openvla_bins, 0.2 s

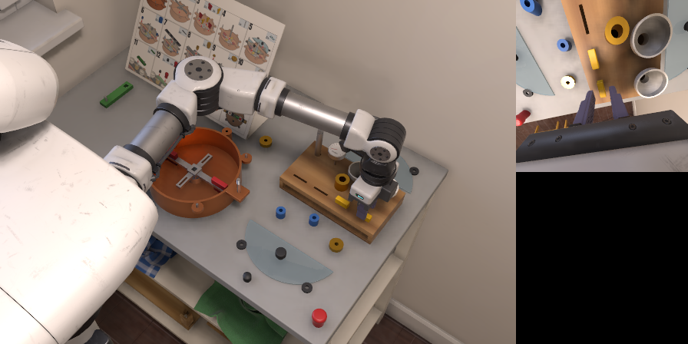R 232 77 1264, -1 60 80, 62 -62 48, 27. Base. Camera 1949, 1 -61 -80

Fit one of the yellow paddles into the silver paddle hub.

127 135 137 128 129 129 62 128 128 128
